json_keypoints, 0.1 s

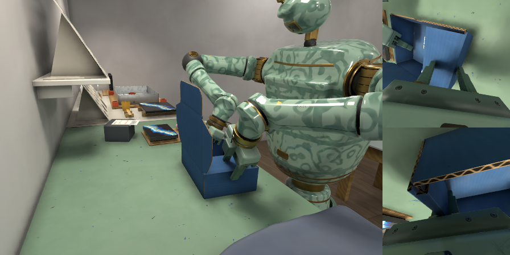R 451 -112 26, 48 -4 -88, 8 100 0, 9. L 448 111 82, -4 -49 -87, 6 87 -50, 53. Base. Camera 781 642 391, -35 -89 -30, -93 36 2
{"right": {"points": [393.4, -107.3, 131.1, 449.9, -126.4, 25.9, 452.1, -97.2, 25.9]}, "left": {"points": [452.3, 170.8, 186.3, 450.0, 143.1, 63.9, 445.5, 79.7, 100.3]}, "base": [0.0, 0.0, 0.000]}

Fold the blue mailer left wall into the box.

{"right": {"points": [394.6, -106.8, 130.0, 450.4, -124.6, 24.4, 452.5, -97.6, 24.5]}, "left": {"points": [446.8, 143.5, 187.5, 452.6, 140.0, 62.4, 447.1, 71.9, 84.7]}}
